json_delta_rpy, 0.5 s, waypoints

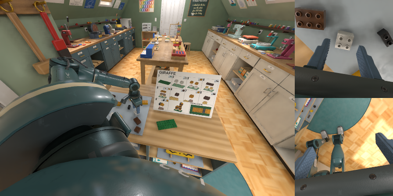R 379 -263 316, 0 0 -100, 0 -100 0, 110. L 322 479 57, 1 0 -100, 15 99 0, 50. Base. Head 50 41. Camera 83 65 577, 48 58 -66, 77 -64 0

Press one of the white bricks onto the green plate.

{"left": {"position": {"x": -0.3, "y": -0.3, "z": -30.6}, "rotation": {"roll": 0.0, "pitch": 0.1, "yaw": 0.2}}, "base": {"forward": -0.2, "left": 0.1, "turn_left": 0.0}, "head": {"pan": -0.2, "tilt": 0.0}}
